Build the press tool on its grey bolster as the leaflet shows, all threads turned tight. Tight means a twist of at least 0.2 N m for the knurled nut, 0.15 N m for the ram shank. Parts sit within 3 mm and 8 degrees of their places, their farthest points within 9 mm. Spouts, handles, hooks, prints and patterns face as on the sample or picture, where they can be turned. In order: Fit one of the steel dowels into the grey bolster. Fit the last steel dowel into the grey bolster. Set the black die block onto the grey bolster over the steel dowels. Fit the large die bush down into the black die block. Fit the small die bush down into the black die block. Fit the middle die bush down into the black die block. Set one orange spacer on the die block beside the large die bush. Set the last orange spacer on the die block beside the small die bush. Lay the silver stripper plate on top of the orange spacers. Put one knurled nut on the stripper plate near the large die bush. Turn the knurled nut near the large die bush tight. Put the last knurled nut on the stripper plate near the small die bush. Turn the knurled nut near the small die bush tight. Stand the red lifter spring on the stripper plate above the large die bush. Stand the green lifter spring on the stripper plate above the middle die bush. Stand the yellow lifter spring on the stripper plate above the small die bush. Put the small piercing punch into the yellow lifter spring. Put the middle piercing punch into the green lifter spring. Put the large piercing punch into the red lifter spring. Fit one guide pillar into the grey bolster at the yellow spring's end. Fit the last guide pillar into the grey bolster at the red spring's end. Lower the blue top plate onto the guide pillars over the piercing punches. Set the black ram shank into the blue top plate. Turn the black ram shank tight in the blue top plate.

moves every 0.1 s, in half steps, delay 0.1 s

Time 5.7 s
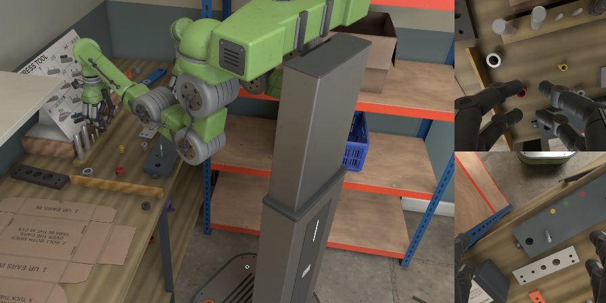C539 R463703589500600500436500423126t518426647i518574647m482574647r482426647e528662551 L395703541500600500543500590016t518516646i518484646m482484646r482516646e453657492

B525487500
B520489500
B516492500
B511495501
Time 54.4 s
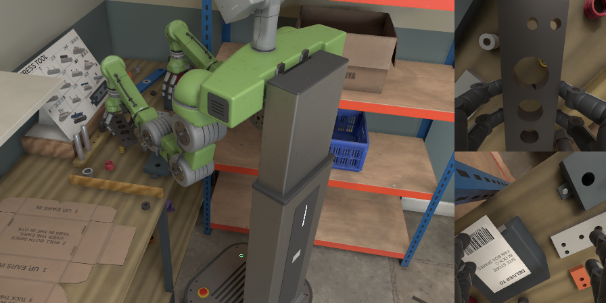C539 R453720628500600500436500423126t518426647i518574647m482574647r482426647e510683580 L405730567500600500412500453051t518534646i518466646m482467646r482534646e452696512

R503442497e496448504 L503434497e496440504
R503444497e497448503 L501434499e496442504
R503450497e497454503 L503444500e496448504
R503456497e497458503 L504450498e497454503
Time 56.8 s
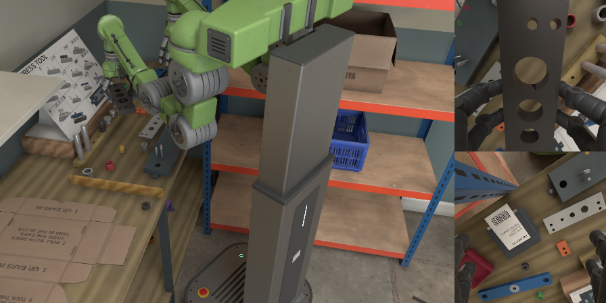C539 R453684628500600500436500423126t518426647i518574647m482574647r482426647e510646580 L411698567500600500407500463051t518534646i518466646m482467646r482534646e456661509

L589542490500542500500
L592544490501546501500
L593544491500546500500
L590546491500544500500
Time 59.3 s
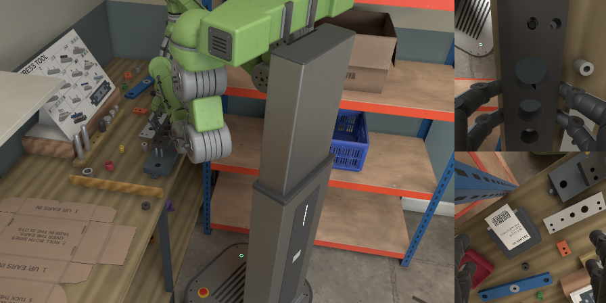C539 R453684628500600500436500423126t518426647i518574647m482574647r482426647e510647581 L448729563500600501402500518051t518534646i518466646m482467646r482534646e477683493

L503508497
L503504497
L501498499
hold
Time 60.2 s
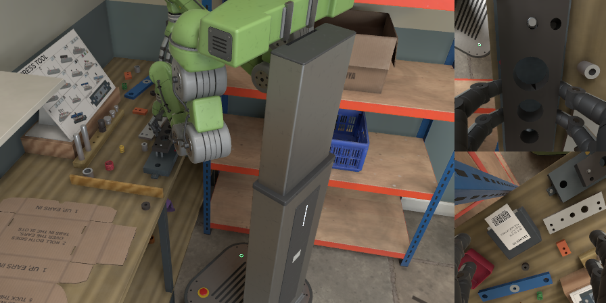C539 R453684628500600500436500423126t518426647i518574647m482574647r482426647e510647581 L448733563500600501402500517051t518534646i518466646m482467646r482534646e477685492

L501510499
L501512499
L500510497
L501508499
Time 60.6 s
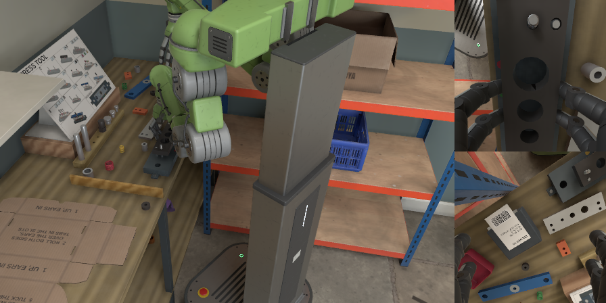C539 R453684628500600500436500423126t518426647i518574647m482574647r482426647e510647581 L448736563500600501402500517051t518533646i518466646m482466646r482534646e477687492

L503510497
L503512497
L501510499
L501504499
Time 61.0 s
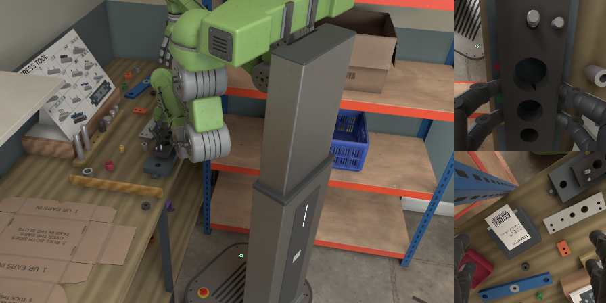C539 R453684628500600500436500423126t518426647i518574647m482574647r482426647e510647581 L448740563500600500402500518051t518533646i518466646m482466646r482533646e477688492

hold
hold
L501502496504498498500
L501504496507498498500
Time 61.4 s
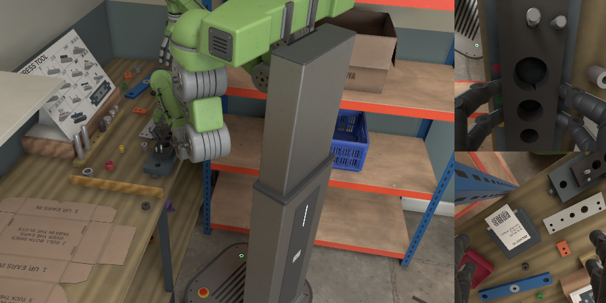C539 R453684628500600500436500423126t518426647i518574647m482574647r482426647e510647581 L448740563500600501402500517051t518533646i518466646m482466646r482533646e477688492

L501504496
hold
L501502499
hold
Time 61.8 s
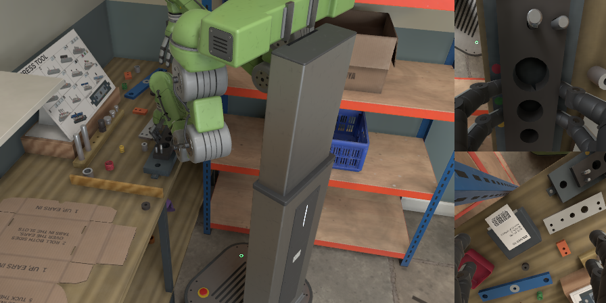C539 R454684628500600500436500423126t518426647i518574647m482574647r482426647e510647581 L448741563501600503401500517051t518533646i518466646m482466646r482533646e478689491

hold
L501496499
L501490499
L501488499
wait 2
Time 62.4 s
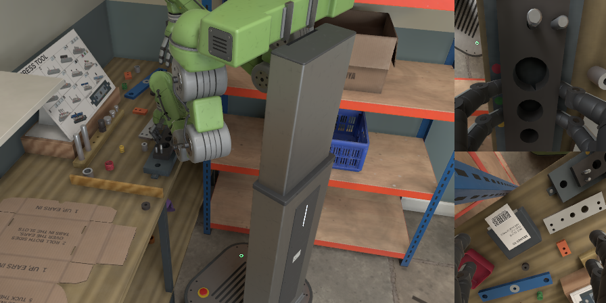C539 R453684628500600500436500423126t518426647i518574647m482574647r482426647e510647581 L448740563501600503401500517051t518533646i518466646m482466646r482533646e478689491

L501496499501500501500t500473492i500541484m500541484r500460484
L501496499t500491498i500515497m500515497r500485497
L501494499t500501500i500500501m500499500r500500501
Lt500501500i500499500m500499500r500501500
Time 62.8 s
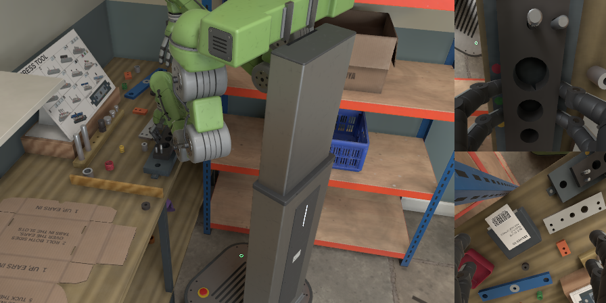C539 R454684628500600500436500423126t518426647i518574647m482574647r482426647e510647581 L448740563500600503401500517053t518535646i518466646m482466646r482535647e478689491

Lt500501500i500498500m500498500r500501500
L501496499t500501500i500499499m500499500r500501499
L503488497497500500500t500504500i500496500m500496500r500504500
L503476497t500504500
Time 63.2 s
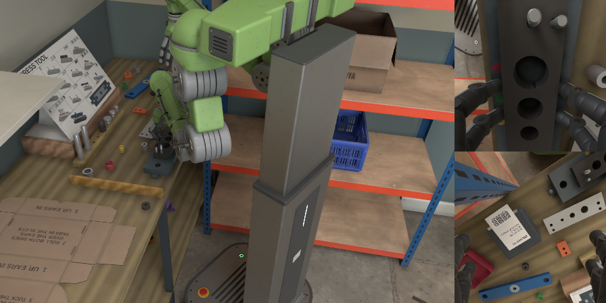C539 R454684628500600500436500423126t518426647i518574647m482574647r482426647e510647581 L448740563500600503401500517057t518536646i518463647m482463647r482537647e478689491

L501470499496500502500r500503500
L501474499i500499500
L501482499497500500500
hold
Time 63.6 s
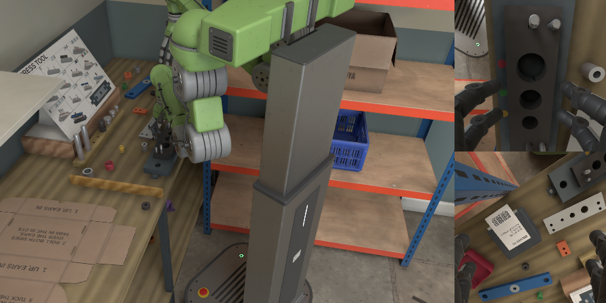C539 R454684628500600500436500423126t518426647i518574647m482574647r482426647e509647581 L448734563500600501401499517064t518540646i518460647m482460647r482540647e477686492

hold
hold
hold
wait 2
L486496492501496501500t500494500i500505500m500505500r500494500
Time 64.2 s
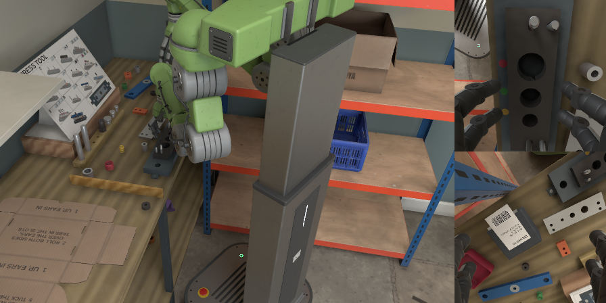C539 R454684628500600500436500423126t518426647i518574647m482574647r482426647e510647581 L448734563500600500401500517064t518540646i518460647m482460647r482540647e477686493

L468492484503492503500t500490500r500490500
L445490473506488503500t500495500i500505500m500505500r500495500
L425492466509484503500t500496500i500505500m500505500r500495500
L414496460509480503500t500497500i500505500m500505500r500497500
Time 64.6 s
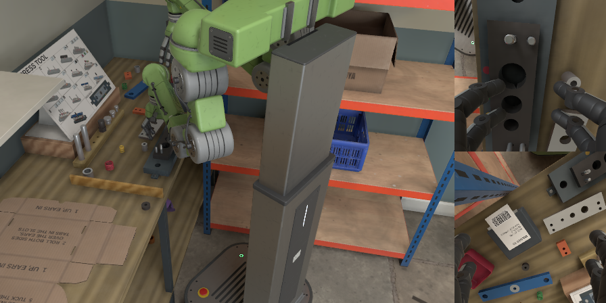C539 R454684628500600500436500423126t518426647i518574647m482574647r482426647e510647581 L440732560498600503401498510052t518533646i518465647m482465647r482533647e476686491

L412500456509480503500t500499500i500502500m500501500r500498500
L416506449509480503500t500491498i500514497m500514497r500485497
L422514443510480504500t500499500i500502500m500502500r500499500
L427520437509480503500t500493499i500511498m500511498r500489498
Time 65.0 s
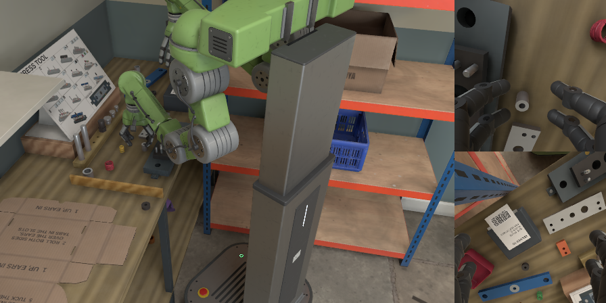C539 R453684628500600500436500423126t518426647i518574647m482574647r482426647e510647581 L419734548496599511400497493036t518527645i518475646m482474645r482524646e472688486

L430520434509480503500t500504501i500495501m500496501r500506501
L426512436506482503500t500503501m500496501
L422504440504484501500
L419498446506484500500
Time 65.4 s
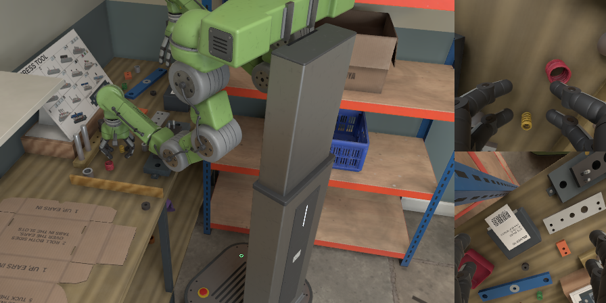C539 R454684627500600500436500423126t518426647i518574647m482574647r482426647e510647581 L403737535494599515402497480043t518530646i518471646m482471646r482529647e469690483

L419494452506484500500
L422492454504484498500
L431494457503486500500
L449498469503490500500e467488500
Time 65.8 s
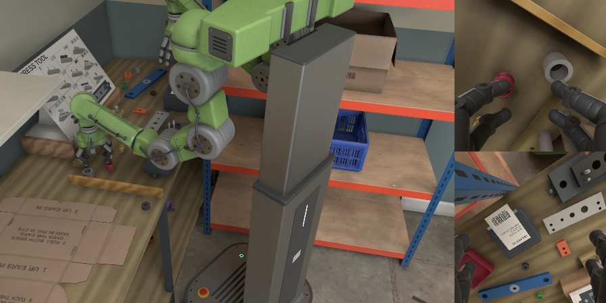C539 R453684628500600500436500423126t518426647i518574647m482574647r482426647e510647581 L386736526494598518405500469044t518530647i518470647m482470647r482530647e459688483

L470506480501492501500e479492499
L487504491
hold
hold
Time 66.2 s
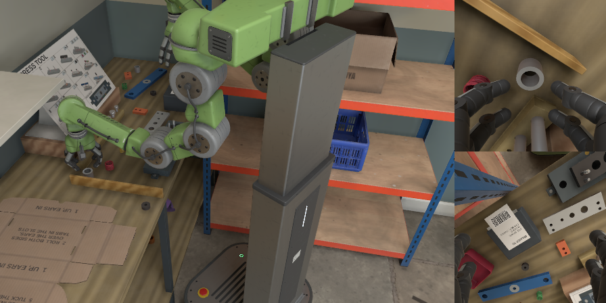C539 R453684627500600500436500423126t518426647i518574647m482574647r482426647e510646581 L381737523493598519406500465044t518530647i518470647m482470647r482530647e457687483

L503500500
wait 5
L503498500
hold
hold
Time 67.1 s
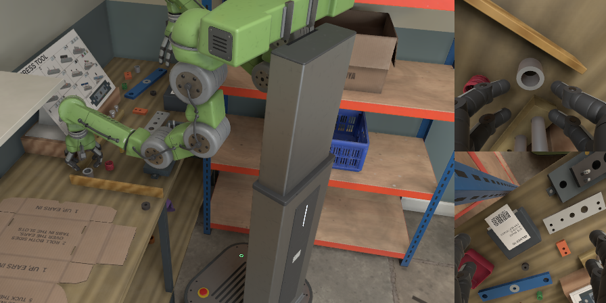C539 R453684628500600500436500423126t518426647i518574647m482574647r482426647e510646581 L381737523492598519406499465044t518530647i518470647m482470647r482530647e457687483

hold
L503510500
L503522500
L501526501
L500520500
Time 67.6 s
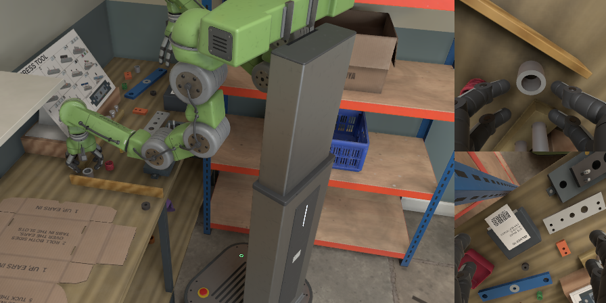C539 R453684628500600500436500423126t518426647i518574647m482574647r482426647e510646581 L381741523493598519406500465044t518530647i518470647m482470647r482530647e457688483

L501510499
hold
hold
L503500500t500497500i500503500m500503500r500497500
Lt500495500i500505500m500505500r500495500
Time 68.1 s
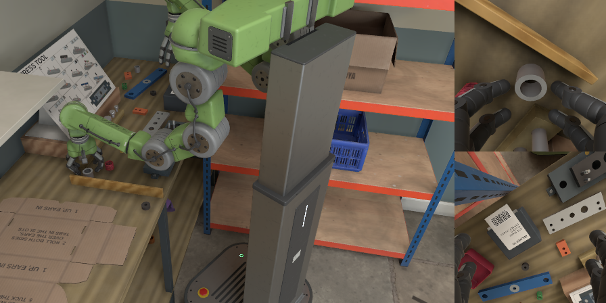C539 R453684628500600500436500423126t518426647i518574647m482574647r482426647e510646581 L381742523492598519406499465044t518530647i518470647m482470647r482530647e457689483

Lt500495500m500505500
Lt500495500i500505500m500505500r500495500
Lt500495500i500505500m500505500r500495500
Lt500495500i500505500m500505500r500495500
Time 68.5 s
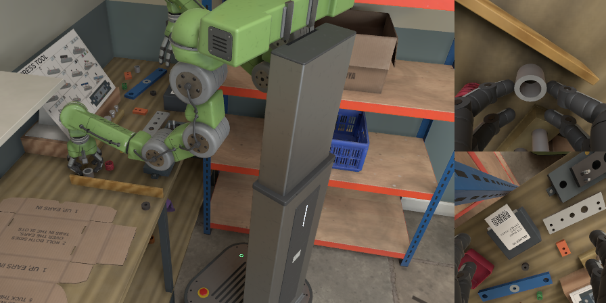C539 R453684628500600500436500423126t518426647i518574647m482574647r482426647e510646581 L381743523493598519406499465032t518524647i518475647m482476647r482524647e458689483

Lt500500499i500499500m500505500r500495500
L501500499t500501500i500500499m500505500r500495500
Lm500505500r500495500
Li500501500m500505500r500495500
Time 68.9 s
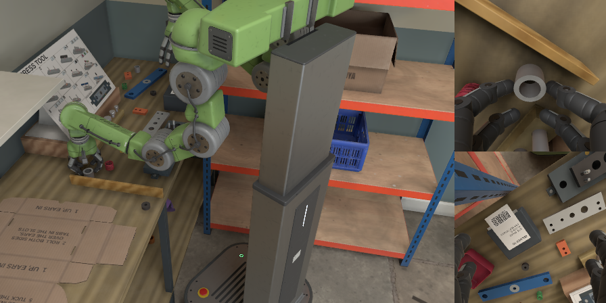C539 R453684628500600500436500423126t518426647i518574647m482574647r482426647e510646581 L381743523493598519406499465033t518524647i518475646m482482647r482518647e458689483

Li500499500m500505500r500495500
Lm500505500r500495500
Lm500505500r500495500
Lm500505500r500495500
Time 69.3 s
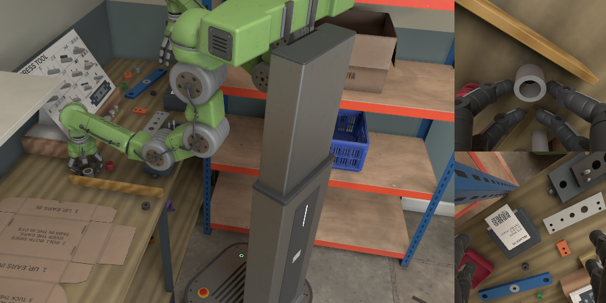C539 R453684628500600500436500423126t518426647i518574647m482574647r482426647e510646581 L381743523492598519406499465033t518524647i518475646m482488647r482512647e458689483

Lm500505500r500495500
Lm500505500r500495500
Lm500505500r500495500
Lt500494498i500506498m500506497r500494497
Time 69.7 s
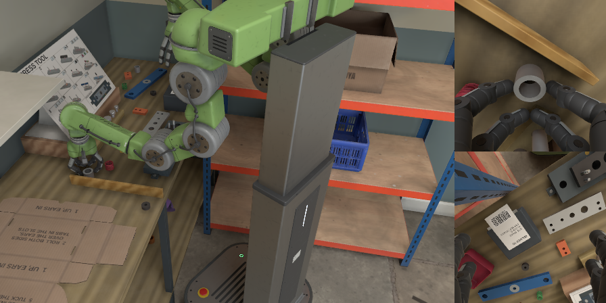C539 R453684628500600500436500423126t518426647i518574647m482574647r482426647e510646581 L381743523492598519406499465032t518523647i518475646m482493647r482507647e458689483

Lt500497499i500502500m500503499r500497499
Lt500499500i500499500m500502499r500498499
Lt500496499i500506499m500508497r500492497
Lt500491497i500513496m500514493r500486493
Lt500489496i500518495m500518491r500482491
Li500516495
hold
Lt500489497
hold
L503496500
